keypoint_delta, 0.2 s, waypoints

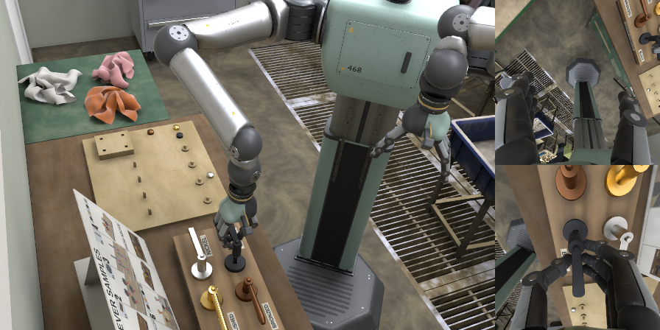R 32 1033 846, -5 100 -2, -94 -5 -33, 10, tips 0 -16 144, 23 17 146, 0 12 147, -23 13 147. L 401 733 829, 0 100 0, -95 0 31, 126, tips 0 76 145, 23 -74 147, 0 -74 147, -23 -74 147. Base. Camera 1160, 4 68 73, 100 -6 0

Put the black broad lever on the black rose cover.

R499506500489500495509500501t500520490i500488496m500488495r500486495 L500500500500500501500500501 B500500500
